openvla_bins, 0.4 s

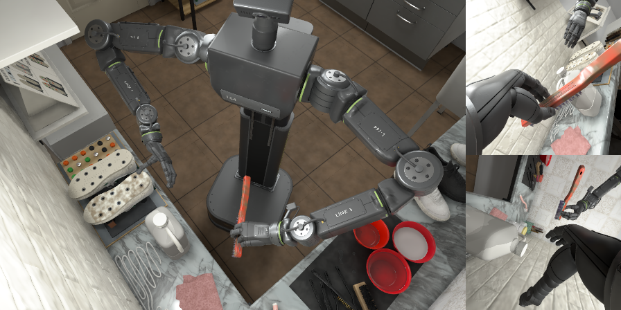R -247 78 1039, -36 93 -4, 92 35 -20, 81, tips 13 -19 99, 18 97 100, 4 98 101, -11 98 98, -24 95 80. L 22 229 942, -42 42 80, 90 26 34, 14, tips 15 -26 105, 20 -51 106, 6 -52 106, -9 -36 47, -18 -35 43. Base. Camera 1271, 0 -49 -87

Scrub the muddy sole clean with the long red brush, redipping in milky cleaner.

128 128 128 128 128 128 254 128 128 128 128 128 128 128 128 128 128 128 128 128 128 128 128 128 128 128 128 128 0 128 128 128 128 128 128 128 128 128 128 128 128 128 128 128 139 64 80
